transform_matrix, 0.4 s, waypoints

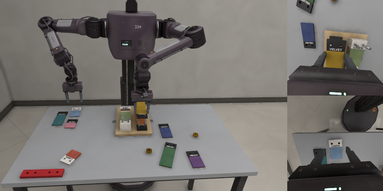R 201 -367 914, 0 0 -100, -6 100 0, 70. L 412 39 953, 1 0 -100, 0 -100 0, 57. Base. Camera 1356 -55 1553, -88 10 -47, 9 100 3
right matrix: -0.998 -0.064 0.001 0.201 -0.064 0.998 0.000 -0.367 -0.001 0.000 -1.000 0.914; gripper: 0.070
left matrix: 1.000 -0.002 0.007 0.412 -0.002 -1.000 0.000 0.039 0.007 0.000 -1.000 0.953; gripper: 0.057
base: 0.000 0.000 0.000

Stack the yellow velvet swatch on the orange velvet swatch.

left matrix: 1.000 -0.002 0.006 0.412 -0.002 -1.000 0.000 0.039 0.006 0.000 -1.000 0.937; gripper: 0.047
